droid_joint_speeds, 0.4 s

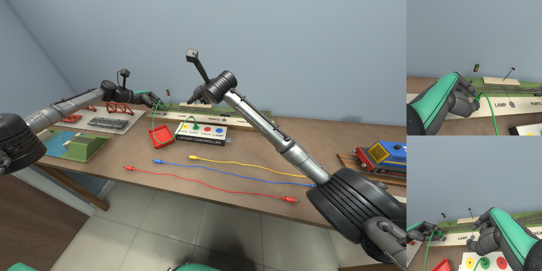R joints 73 -2 -54 78 22 -63 93, 641 199 155, 17 74 -65, 97 -24 -1, 13, tips 15 27 124, 15 67 126, 6 44 74, -10 40 66, -22 39 59. L joints 94 56 -90 49 140 -48 0, 696 382 73, 8 -75 -66, -98 -19 10, 2, tips 12 -34 124, 16 -58 126, 7 -45 65, -10 -42 58, -22 -41 52. Torso joints 170. Base. Head 15 31. Camera 183 23 417, 70 22 -68, 25 -97 -6

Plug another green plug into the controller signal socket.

[0.00, 0.00, 0.00, 0.00, 0.00, 0.00, 0.00, 0.86, 0.000, 0.000, 0.000, 0.000, 0.000, 0.000, 0.000, 0.000, 0.000, 0.000, 0.000, 0.000, 0.000, 0.000, 0.000, -0.05, 0.02, 0.05, 0.02, 0.06, 0.03, -0.06, 1.00, 0.000, 0.000, 0.000, 0.000, 0.000, 0.000, 0.000, 0.000, 0.000, 0.000, 0.000, 0.000, 0.000, 0.000, 0.000, 0.000, 0.000, 0.000, 0.000, 0.00, 0.00]
